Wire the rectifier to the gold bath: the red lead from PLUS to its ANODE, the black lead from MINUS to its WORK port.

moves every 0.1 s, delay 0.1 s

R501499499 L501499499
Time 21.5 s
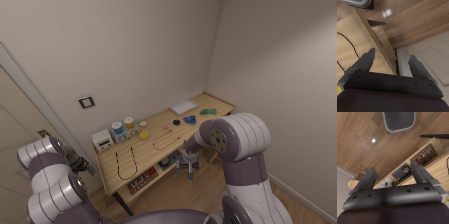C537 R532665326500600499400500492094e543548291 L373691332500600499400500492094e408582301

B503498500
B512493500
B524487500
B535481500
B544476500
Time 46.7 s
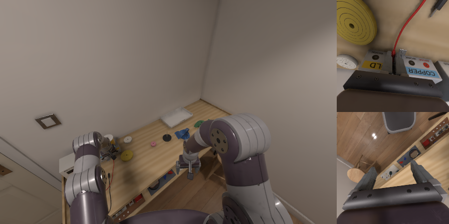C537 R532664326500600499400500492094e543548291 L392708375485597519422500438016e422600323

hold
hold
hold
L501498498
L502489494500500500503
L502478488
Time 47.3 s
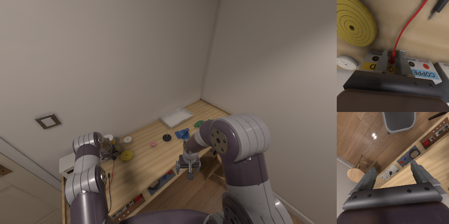C537 R532664326500600499400500492094e543548291 L392708374485597519422500438030e422599323

L496470474500502500500
L487469458500503500500
L479477447500504500500
L472488443500505500500
L468499441500506501500
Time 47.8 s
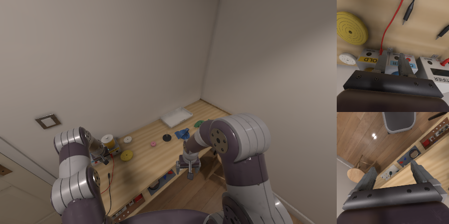C537 R532664326500600499400500492094e543548291 L388696359486597521420501441033e419583314

L467507443499506501500
L470513448499506501500
L474517455500506501500
L483517469500506501500
L492514483500505501500
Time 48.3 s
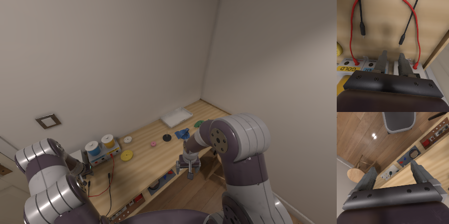C537 R532664326500600499400500492094e543548291 L373700332488597523414501450033e407583298

L498508493
hold
hold
L501499499500500500500
L501500499500500500494
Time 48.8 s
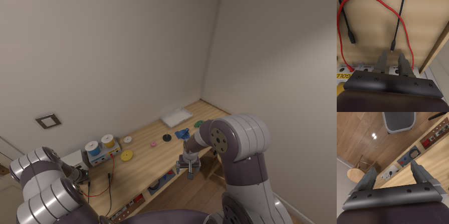C537 R532664326500600499400500492094e543548291 L370704328488597523411500454033e404588295

L503505497
L505512495500501500500
L505518495
L504521496500501500500
L502517498
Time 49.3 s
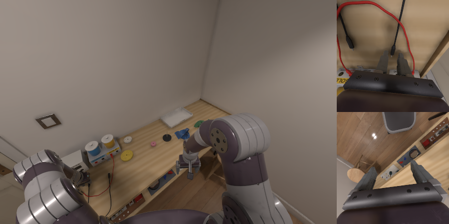C537 R532664326500600499400500492094e543548291 L371710327489597523411500454027e404592294

L501510499
L501504499
hold
hold
hold
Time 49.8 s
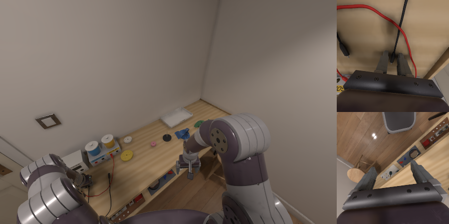C537 R532664326500600499400500492094e543548291 L372715326489597523411500455027e404597294

L501499499500500500473
hold
hold
hold
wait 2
L495487506
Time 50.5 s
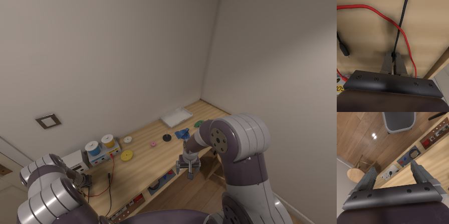C537 R532664326500600499400500492094e543548291 L372715326489597523411500455012e404597294

L488477513
L476477521500495500500
L467486524500489500500
L471495520501486501500
L480500514501486502500
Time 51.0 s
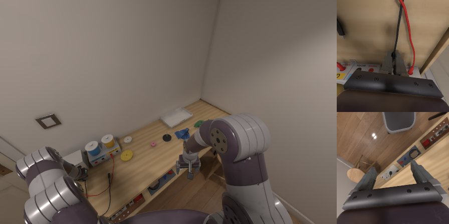C537 R532664326500600499400500492094e543548291 L364708333488597522413501451012e399593299

L491500507501491501500
hold
hold
hold
L498500502
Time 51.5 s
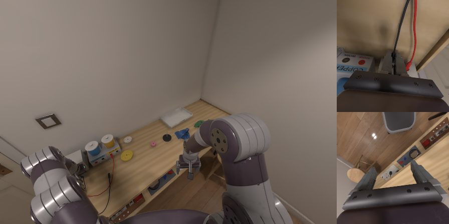C537 R532664326500600499400500492094e543548291 L357709337484597520422500438012e399596301

L497500504500499501500
L497499505
L497498505
L497499505
L496499505
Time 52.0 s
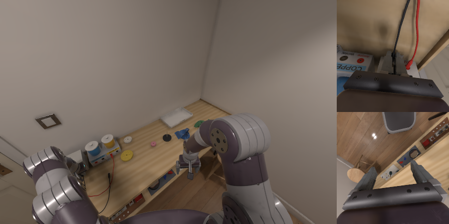C537 R532664326500600499400500492094e543548291 L356709339483596520422499437012e399597302

L495498506501500500500
L495498506
L495498507
L494497508
L493497509
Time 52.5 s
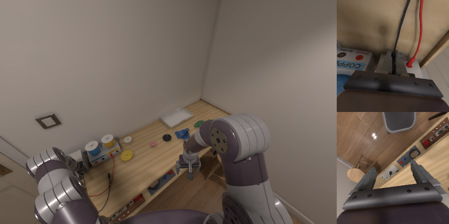C537 R532664326500600499400500492094e543548291 L353709342484597520422500437012e398600303

L492496510
L493496509
L494496508
L496497505
L499498501
